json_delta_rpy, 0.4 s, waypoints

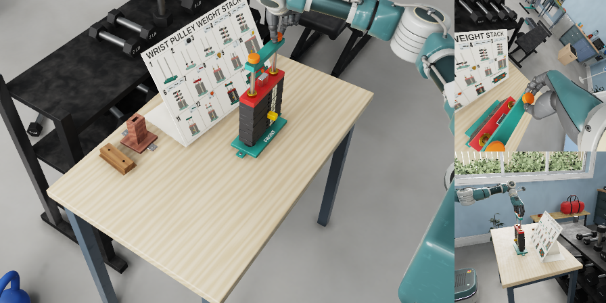R 643 -446 326, 1 0 -100, 22 -98 0, 20, tips 12 31 123, 24 64 125, 6 67 125, -10 43 56, -22 42 51. Base. Camera 125 535 1108, 38 -55 -75, -83 -56 0

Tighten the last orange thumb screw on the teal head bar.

{"arm": {"position": {"x": -0.9, "y": -1.0, "z": 0.0}, "rotation": {"roll": -0.1, "pitch": 0.4, "yaw": -6.2}, "grip": 0.05, "thumb": {"thumb_x": 11.9, "thumb_y": 25.0, "thumb_z": -10.0}, "index": {"index_x": -3.0, "index_y": -13.1, "index_z": -4.1}, "middle": {"middle_x": -0.3, "middle_y": -15.4, "middle_z": -6.6}, "ring": {"ring_x": -0.1, "ring_y": 0.3, "ring_z": -0.2}, "little": {"little_x": 0.4, "little_y": 0.0, "little_z": 0.0}}, "base": {"forward": 0.0, "left": 0.1, "turn_left": 0.0}}
